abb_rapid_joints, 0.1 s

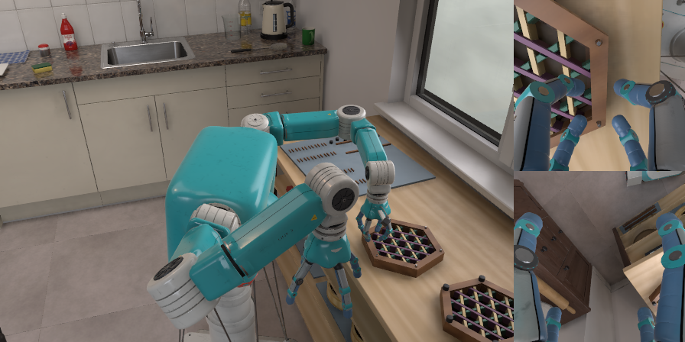R joints 169 108 -129 110 120 -115 -1, 303 -445 345, 0 0 -100, 83 56 0, 126, tips 0 -73 123, 72 0 123, 0 72 123, -72 0 123. L joints 93 37 -77 98 -88 85 -41, 444 65 79, 0 -1 -100, -52 -85 0, 42, tips 0 28 124, 28 0 123, 0 -28 123, -28 0 123. Torso joints 316. Base. Camera 293 -1094 974, -14 85 -51, 99 15 -3
T_ROB_R: MoveAbsJ [169.1,108.0,-128.7,110.2,120.2,-115.1,-0.8], vmax, fine, tool0;
T_ROB_R: g_MoveTo 126.1;
T_ROB_R: Set_thumb [0.0,-72.6,123.2];
T_ROB_R: Set_index [72.4,0.0,123.3];
T_ROB_R: Set_middle [0.0,72.4,123.3];
T_ROB_R: Set_ring [-72.4,0.0,123.3];
T_ROB_L: MoveAbsJ [92.7,36.7,-77.5,98.4,-87.6,84.6,-41.0], vmax, fine, tool0;
T_ROB_L: g_MoveTo 42.0;
T_ROB_L: Set_thumb [0.0,27.8,123.5];
T_ROB_L: Set_index [27.7,0.0,123.1];
T_ROB_L: Set_middle [0.0,-27.6,123.0];
T_ROB_L: Set_ring [-27.9,0.0,123.0];
Set_torso [315.8];
Set_base [0.0,0.0,0.0];

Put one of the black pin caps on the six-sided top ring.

T_ROB_R: Set_thumb [0.0,-72.5,123.2];
T_ROB_R: Set_middle [0.0,72.3,123.3];
T_ROB_L: MoveAbsJ [93.0,36.9,-77.2,98.4,-87.1,85.1,-41.1], vmax, fine, tool0;
T_ROB_L: Set_index [28.0,0.0,123.0];
T_ROB_L: Set_middle [0.0,-27.6,123.3];
T_ROB_L: Set_ring [-28.0,0.0,122.9];
Set_base [0.0,0.1,0.0];
